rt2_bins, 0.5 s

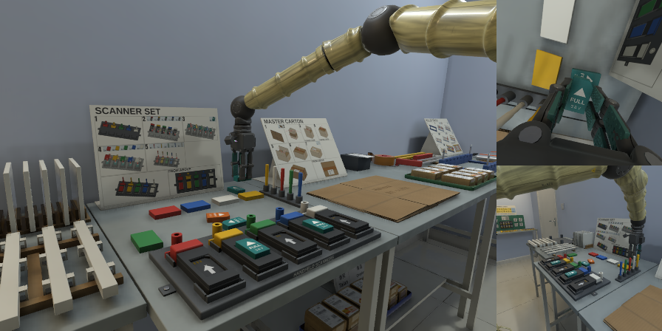R 945 -371 71, 0 -1 -100, 99 -15 0, 35. Base. Camera 187 332 297, 71 -68 -19, -69 -72 2

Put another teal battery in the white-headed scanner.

0 52 141 131 128 127 57 193 128 128 128
